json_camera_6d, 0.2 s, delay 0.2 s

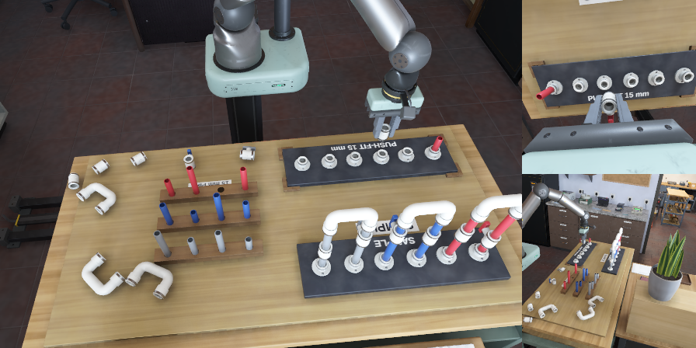R 296 -102 923, 3 60 80, -100 8 -2, 24. Base. Camera 803, -4 -60 -80
{"arm": {"position": [0.296, -0.102, 0.923], "rotation": [0.075, 0.794, -0.604, -0.997, 0.077, -0.022], "gripper": 0.024}, "base": [0.000, 0.000, 0.000]}

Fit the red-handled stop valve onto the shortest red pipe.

{"arm": {"position": [0.397, -0.113, 0.912], "rotation": [0.083, 0.795, -0.600, -0.996, 0.089, -0.021], "gripper": 0.000}, "base": [0.000, 0.000, 0.000]}
